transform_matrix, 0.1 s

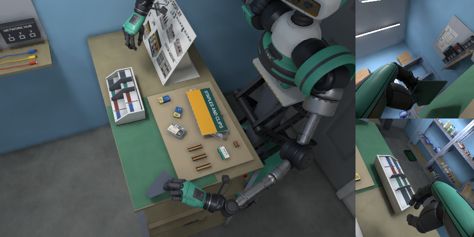R 570 -320 1049, 1 1 -100, 85 53 1, 17, tips 15 31 124, 23 63 125, 7 63 125, -10 40 66, -21 38 59. L 632 307 936, 70 -50 -52, -41 31 -86, 0, tips 15 -40 123, 24 -55 125, 6 -54 125, -10 -42 56, -22 -42 51. Base. Camera 756 674 1926, -21 -53 -82, -94 34 3
right matrix: -0.532 0.847 0.011 0.570 0.847 0.532 0.006 -0.320 0.000 0.013 -1.000 1.049; gripper: 0.017; thumb: 0.015 0.031 0.124; index: 0.023 0.063 0.125; middle: 0.007 0.063 0.125; ring: -0.010 0.040 0.066; little: -0.021 0.038 0.059
left matrix: -0.586 -0.413 0.697 0.632 -0.810 0.310 -0.497 0.307 -0.011 -0.856 -0.517 0.936; gripper: 0.000; thumb: 0.015 -0.040 0.123; index: 0.024 -0.055 0.125; middle: 0.006 -0.054 0.125; ring: -0.010 -0.042 0.056; little: -0.022 -0.042 0.051
base: 0.000 0.000 0.000

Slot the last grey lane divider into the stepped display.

right matrix: -0.532 0.847 0.011 0.570 0.847 0.531 0.007 -0.320 0.000 0.013 -1.000 1.049; gripper: 0.018; middle: 0.006 0.063 0.125; little: -0.021 0.039 0.059
left matrix: -0.586 -0.407 0.701 0.631 -0.810 0.306 -0.500 0.289 -0.011 -0.861 -0.509 0.957; thumb: 0.016 -0.048 0.120; index: 0.023 -0.051 0.123; middle: 0.006 -0.049 0.122; ring: -0.010 -0.042 0.057; little: -0.021 -0.041 0.052
